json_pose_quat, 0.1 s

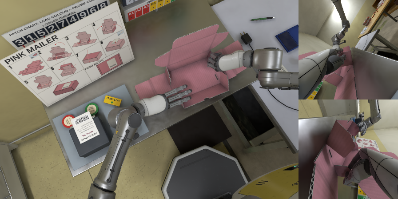R 582 -116 47, 73 9 -68, -7 100 5, 0, tips 18 42 122, 20 56 123, 7 49 68, -11 47 60. L 485 136 16, 30 -47 -83, 15 88 -44, 40, tips 30 -104 101, 29 -155 105, 5 -166 110, -19 -156 105. Base. Camera 260 298 975, 26 -10 -96, -37 -93 0
{"right": {"position": [0.582, -0.116, 0.047], "rotation": [0.400, -0.021, 0.916, 0.037], "gripper": 0.000, "thumb": [0.018, 0.042, 0.122], "index": [0.020, 0.056, 0.123], "middle": [0.007, 0.049, 0.068], "ring": [-0.011, 0.047, 0.060]}, "left": {"position": [0.485, 0.136, 0.016], "rotation": [0.168, 0.039, 0.956, -0.239], "gripper": 0.040, "thumb": [0.030, -0.104, 0.101], "index": [0.029, -0.155, 0.105], "middle": [0.005, -0.166, 0.110], "ring": [-0.019, -0.156, 0.105]}, "base": [0.000, 0.000, 0.000]}

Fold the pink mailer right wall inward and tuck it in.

{"right": {"position": [0.583, -0.117, 0.042], "rotation": [0.398, -0.022, 0.917, 0.036], "thumb": [0.019, 0.062, 0.113], "index": [0.024, 0.038, 0.112], "middle": [0.007, 0.048, 0.068], "ring": [-0.011, 0.046, 0.060]}, "left": {"position": [0.499, 0.136, 0.002], "rotation": [0.168, 0.039, 0.956, -0.237], "index": [0.028, -0.154, 0.105]}}
